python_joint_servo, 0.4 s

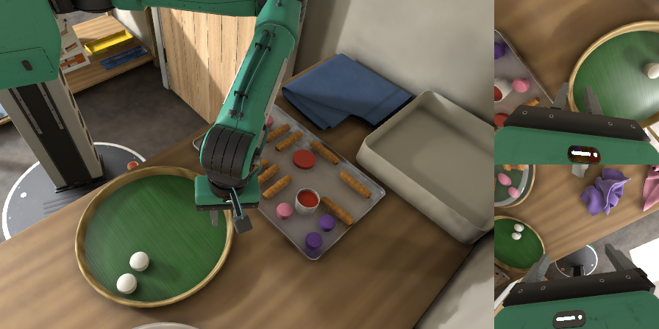R joints 107 31 -90 98 -74 96 -112, 567 -107 1053, 0 0 -100, 0 -100 0, 110. L joints 96 61 -106 102 91 -79 24, 575 368 852, 0 -1 -100, -29 -96 1, 32. Torso joints 550. Base. Camera 889 240 1475, -54 28 -79, 38 92 6
right.servo_j([1.875, 0.545, -1.575, 1.712, -1.293, 1.684, -1.959])
right.gripper.move(0.110)
left.servo_j([1.684, 1.061, -1.842, 1.775, 1.596, -1.384, 0.413])
left.gripper.move(0.032)
torso.move(0.550)
base.move(0.000, 0.000, 0.000)

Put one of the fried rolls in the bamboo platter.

right.servo_j([1.882, 0.543, -1.571, 1.705, -1.285, 1.692, -1.962])
left.servo_j([1.730, 1.191, -1.883, 1.668, 1.622, -1.396, 0.347])
left.gripper.move(0.029)
torso.move(0.544)
